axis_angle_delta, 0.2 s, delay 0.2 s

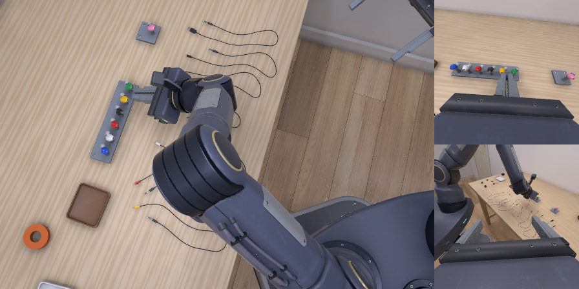R 470 -42 271, -23 86 -45, 95 30 10, 110. L 573 410 64, 47 66 -58, 82 -58 0, 4. Camera 188 356 966, 24 -8 -97, -32 -95 0

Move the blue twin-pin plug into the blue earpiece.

right position: 0.0 0.0 0.0; rotation: -0.05 -0.97 -0.24 0.1
left position: -7.2 4.4 0.6; rotation: 0.11 0.71 0.69 0.1; gripper: 0.0
